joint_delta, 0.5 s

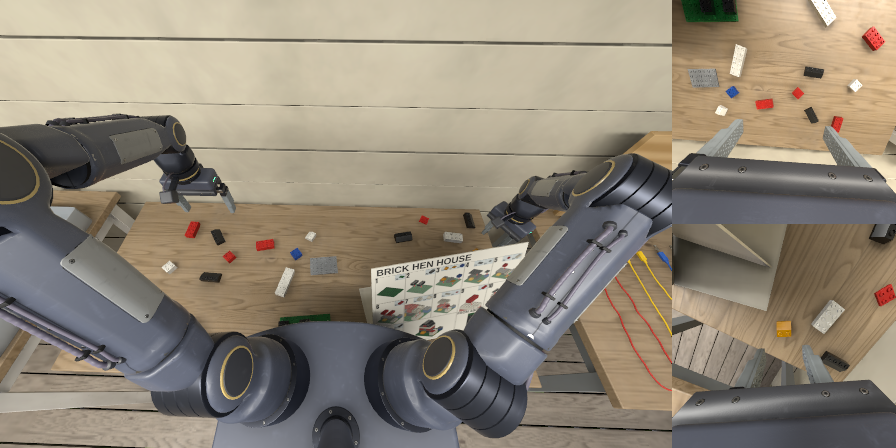R joints 29 46 -12 77 -10 46 28, 470 -501 127, 0 0 -100, 84 54 0, 50. L joints 1 18 -14 98 -17 60 -6, 437 344 308, 0 0 -100, 0 100 0, 110. Torso joints 574. Base. Camera 44 1 835, 55 1 -83, 2 -100 0

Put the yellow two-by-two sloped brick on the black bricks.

R523582499478509433505500 B500500500
